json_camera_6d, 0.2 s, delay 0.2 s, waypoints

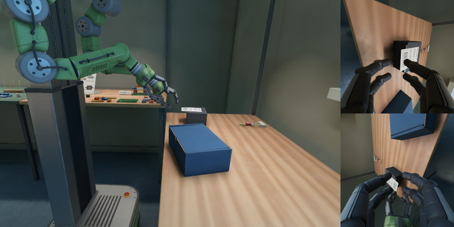R -34 -93 858, 70 62 36, -68 73 8, 21, tips 19 -19 147, 18 18 147, -18 18 147, -18 -18 146. L 19 -59 1045, 69 71 17, 72 -64 -25, 26, tips 18 21 147, 18 -21 147, -18 -21 147, -18 21 147. Base. Camera 367, 2 -95 -30
{"right": {"position": [-0.034, -0.093, 0.858], "rotation": [0.216, 0.302, -0.928, -0.683, 0.726, 0.077], "gripper": 0.021, "thumb": [0.019, -0.019, 0.147], "index": [0.018, 0.018, 0.147], "middle": [-0.018, 0.018, 0.147], "ring": [-0.018, -0.018, 0.146]}, "left": {"position": [0.019, -0.059, 1.045], "rotation": [0.068, -0.300, 0.952, 0.725, -0.640, -0.253], "gripper": 0.026, "thumb": [0.018, 0.021, 0.147], "index": [0.018, -0.021, 0.147], "middle": [-0.018, -0.021, 0.147], "ring": [-0.018, 0.021, 0.147]}, "base": [0.000, 0.000, 0.000]}

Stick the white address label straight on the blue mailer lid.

{"right": {"position": [-0.034, -0.093, 0.858], "rotation": [0.215, 0.304, -0.928, -0.694, 0.716, 0.073], "gripper": 0.021, "thumb": [0.019, -0.020, 0.147], "index": [0.018, 0.018, 0.147], "middle": [-0.018, 0.018, 0.147], "ring": [-0.018, -0.018, 0.146]}, "left": {"position": [0.054, -0.037, 1.046], "rotation": [0.062, -0.295, 0.953, 0.725, -0.643, -0.246], "gripper": 0.026, "thumb": [0.018, 0.021, 0.147], "index": [0.018, -0.021, 0.147], "middle": [-0.018, -0.021, 0.147], "ring": [-0.018, 0.021, 0.147]}, "base": [0.000, 0.000, 0.001]}
